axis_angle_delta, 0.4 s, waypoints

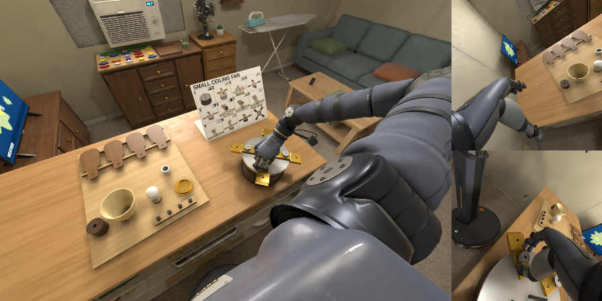R 313 -424 139, 0 0 -100, 9 100 0, 36, tips 15 21 124, 24 72 125, 7 72 125, -10 41 66, -21 39 59. L 380 331 432, 0 0 -100, -100 0 0, 96, tips 15 12 123, 21 -106 124, 4 -106 125, -13 -107 122, -28 -104 102. Base. Head -40 50. Camera 109 -49 713, 49 -41 -77, -64 -77 0

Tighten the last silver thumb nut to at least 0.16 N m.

right position: 0.0 -0.1 0.0; rotation: -0.01 0.01 1.00 51.4; gripper: 3.6; thumb: 0.0 -0.1 0.0; index: 0.0 0.0 0.0; middle: 0.0 0.0 0.0; ring: 0.0 0.0 0.0; little: 0.0 0.0 -0.1
left position: 0.0 0.0 0.0
base: 0.0 0.0 0.0
head: 0.1 0.0
